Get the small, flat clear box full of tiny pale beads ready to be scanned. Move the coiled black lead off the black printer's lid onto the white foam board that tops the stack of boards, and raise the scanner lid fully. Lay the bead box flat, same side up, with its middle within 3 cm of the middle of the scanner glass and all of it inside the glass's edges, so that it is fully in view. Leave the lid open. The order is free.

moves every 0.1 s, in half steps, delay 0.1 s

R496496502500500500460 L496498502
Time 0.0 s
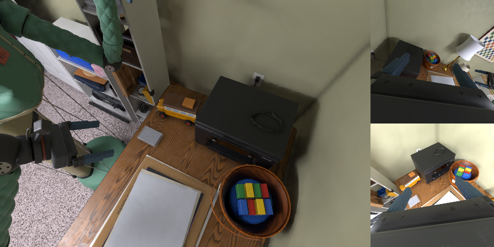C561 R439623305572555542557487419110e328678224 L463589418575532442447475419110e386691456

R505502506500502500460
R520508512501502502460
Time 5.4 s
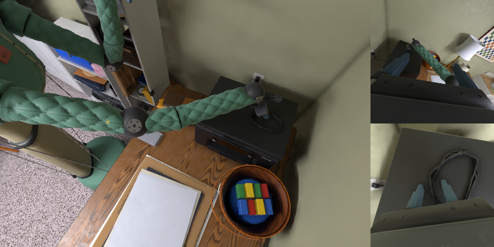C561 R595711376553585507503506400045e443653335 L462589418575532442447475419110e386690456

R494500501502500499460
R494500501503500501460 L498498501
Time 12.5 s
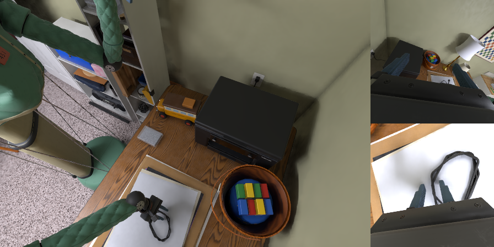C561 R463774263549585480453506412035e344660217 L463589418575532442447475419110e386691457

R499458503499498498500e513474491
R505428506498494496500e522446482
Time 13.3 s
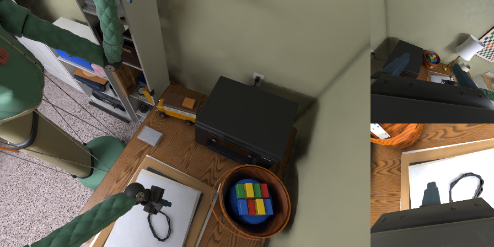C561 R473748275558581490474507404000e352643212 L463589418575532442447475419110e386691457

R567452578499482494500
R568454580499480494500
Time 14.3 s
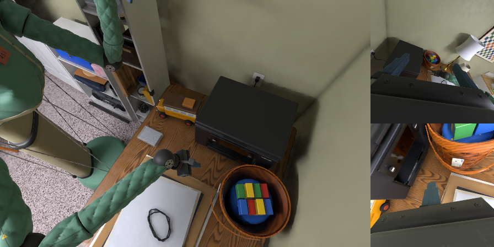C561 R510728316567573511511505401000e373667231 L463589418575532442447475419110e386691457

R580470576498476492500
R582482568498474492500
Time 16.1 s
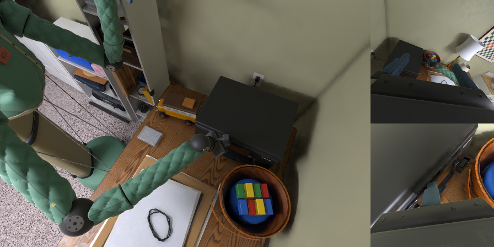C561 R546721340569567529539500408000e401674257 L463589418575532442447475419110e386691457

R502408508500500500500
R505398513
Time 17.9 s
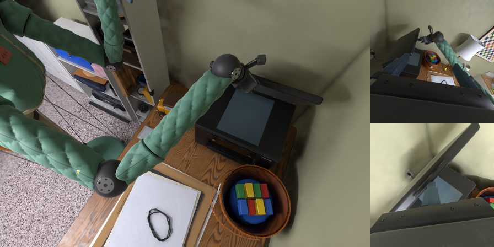C561 R566648374568568529539500408000e433651285 L463589418575532442447475419110e386691457

R506472524
R503478519
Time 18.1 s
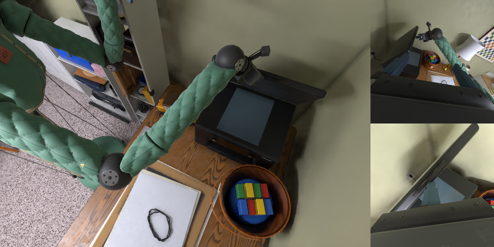C561 R569644378568568528539500408000e436649290 L463589418575532442447475419110e386691457

R500482513
hold
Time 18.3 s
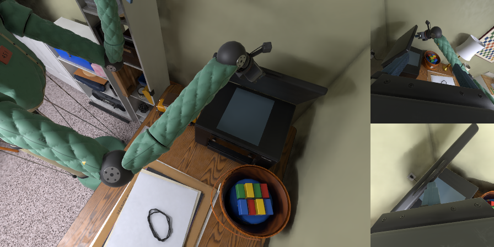C561 R569643379568567528539500408000e436648291 L463589418575532442447475419110e386691457

hold
hold
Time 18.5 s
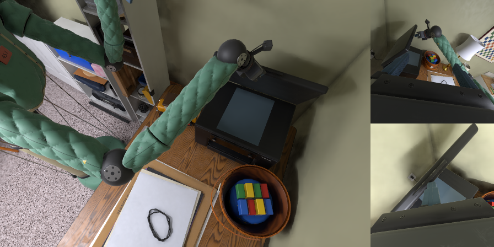C561 R570642380568567528539500408000e437648291 L463589418575532442447475419110e386691457

R480494492500502500500
R464496478501504502500
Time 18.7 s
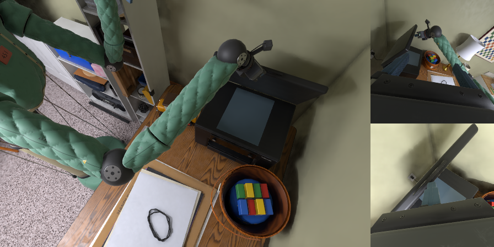C561 R569642380568567528539500408000e436648290 L463589418575532442447475419110e386691457

R439504464500508504500
R419514456501512506540
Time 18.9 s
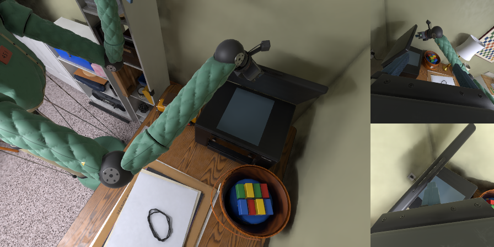C561 R566642378568568527537500407000e435649288 L463589418575532442447475419110e386691457

R405530464502514508540
R400544475500516509540
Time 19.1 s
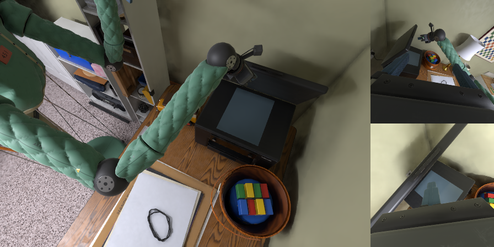C561 R559643374568569525534501406000e432650282 L463589418575532442447475419110e386691457

R402556497500516509540
R405564508500514509540
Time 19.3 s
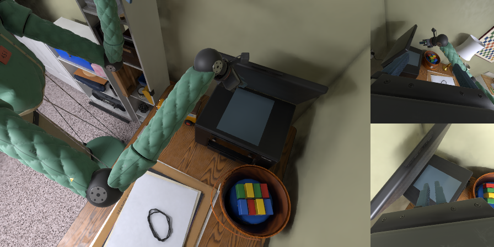C561 R549648370567571522528502404025e427653275 L463589417575532442447475419110e386691457

R404570514500514509540
R405566513500514509540
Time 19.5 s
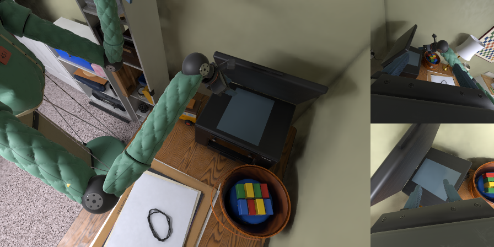C561 R539655371567572518523503403065e423657272 L463589418575532442447475419110e386691457

R403568512500514509526
R404566509500514509500
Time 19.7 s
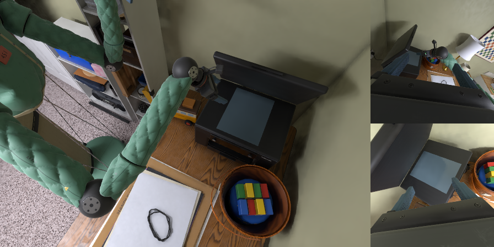C561 R530661372565574515518504402105e420661269 L463589418575532442447475419110e386691457

R404566511500516509500
R405566513500516509500
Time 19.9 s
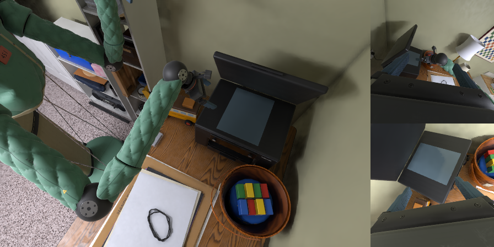C561 R520668372564576512513505401110e416664267 L463589418575532442447475419110e386691457

R404566514500514509500
R404566514500514509500
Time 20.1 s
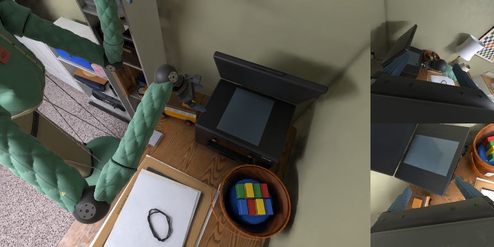C561 R511675373562578509507505400110e413668266 L463589417575532442447475419110e386691457

R403568512500514509500
R405566513499514507500
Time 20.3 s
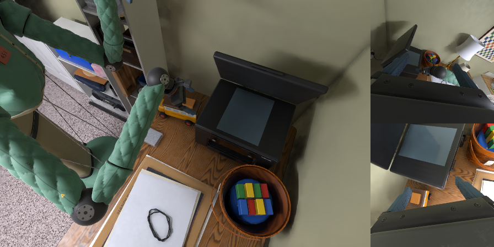C561 R501683374560580506502506400110e409672264 L463589418575532442447475419110e386691457

R405564513499512507500
R407564512499512507500
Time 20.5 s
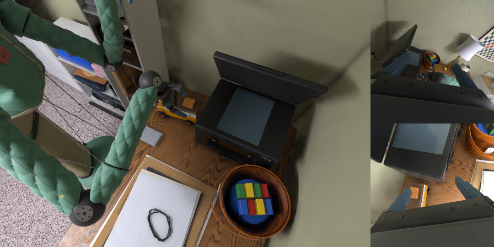C561 R491690375558581503497506400110e406676264 L463589418575532442447475419110e386691457

R404568511499512507500
R407568512499512507500
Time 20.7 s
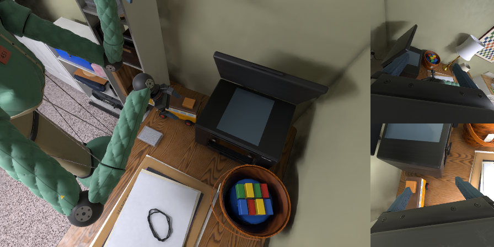C561 R482697376557582500493505400110e402680264 L463589418575532442447475419110e386691457

R410570513499512507500
R412572512499512507500e469534505
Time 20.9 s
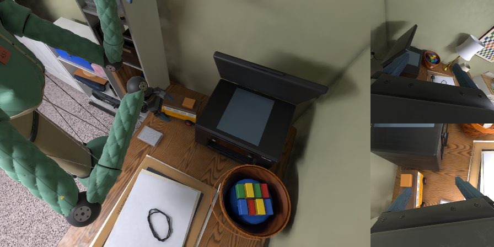C561 R472704377555584498488505401110e398684264 L463589418575532442447475419110e386691457

R412574512501512506500e485512497
R411578510500514509500e488506495
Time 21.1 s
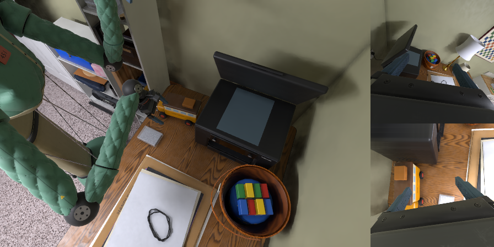C561 R464711378553585496484505401110e395688264 L463589418575532442447475419110e386691457

R417578509500514509500e497502499
R420578510500514509500e495508503
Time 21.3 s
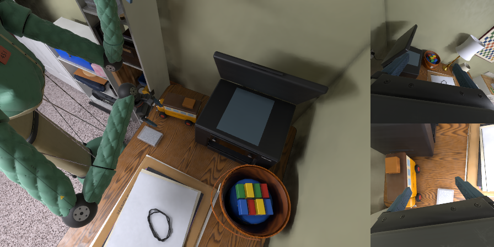C561 R454720379550586493479505402110e393688263 L463589418575532442447475419110e386691457

R423582508500514509500e500504504
R426586509500516509500e492516511
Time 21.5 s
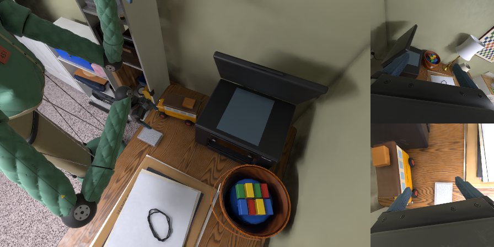C561 R446728380547588491474504404110e393689263 L463589418575532442447475419110e386691457

R433590505500518509500e494516514
R437596505501518511500e495520516
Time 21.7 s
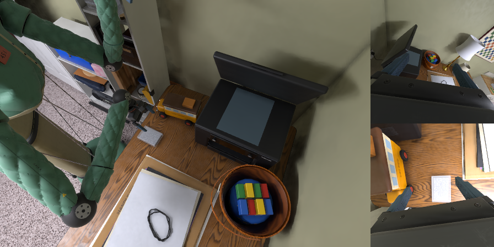C561 R439737381544589488468503405110e392690264 L463589418575532442447475419110e386691457

R449596502501518511500e489524517
R458588501500516509500e478532518
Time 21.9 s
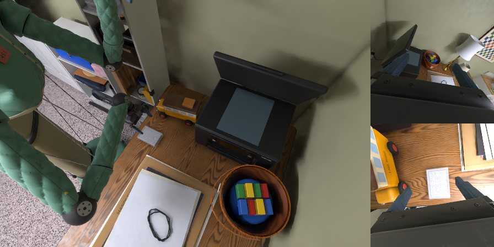C561 R433748381540591486462502408110e391692265 L463589418575532442447475419110e386691457

R470568502499512507500
R480546501500508504500
